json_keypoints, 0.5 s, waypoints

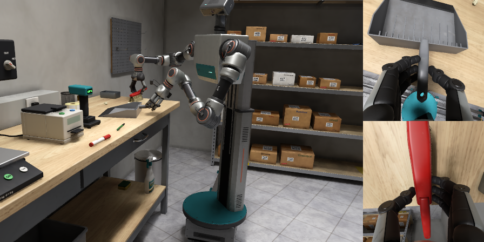R 413 -513 961, 0 0 -100, 81 -59 0, 30, tips 0 -24 144, 23 24 147, 0 23 147, -23 23 147. L 446 -51 955, 53 -32 -79, -36 -92 13, 18, tips 0 18 145, 23 -15 146, 0 -18 146, -23 -16 147. Base. Camera 925 1672 1306, -36 -90 -24, -93 36 4
{"right": {"points": [413.8, -513.1, 1081.4, 393.3, -498.5, 961.5, 433.4, -527.9, 961.3], "thumb": [0.0, -23.9, 144.4], "index": [23.0, 23.6, 146.7], "middle": [0.0, 23.5, 146.7], "ring": [-23.0, 23.4, 146.6]}, "left": {"points": [382.5, -12.3, 1048.9, 438.9, -68.3, 957.1, 452.6, -33.3, 952.0], "thumb": [0.0, 17.7, 145.0], "index": [23.0, -15.3, 146.4], "middle": [0.0, -17.9, 146.5], "ring": [-23.0, -16.1, 146.6]}, "base": [0.0, 0.0, 0.000]}

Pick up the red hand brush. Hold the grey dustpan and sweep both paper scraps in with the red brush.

{"right": {"points": [483.0, -507.9, 1136.5, 468.9, -496.8, 1016.6, 497.5, -517.1, 1016.4], "thumb": [0.0, 8.3, 128.4], "index": [23.0, 3.6, 139.7], "middle": [0.0, 3.5, 139.7], "ring": [-23.0, 3.5, 139.7]}, "left": {"points": [376.3, 10.6, 1049.1, 422.9, -50.0, 956.1, 434.8, -32.8, 953.2], "thumb": [0.0, -16.2, 125.5], "index": [23.0, 1.7, 139.4], "middle": [0.0, 2.2, 138.4], "ring": [-23.0, 1.3, 139.2]}, "base": [-0.1, 0.1, 0.000]}
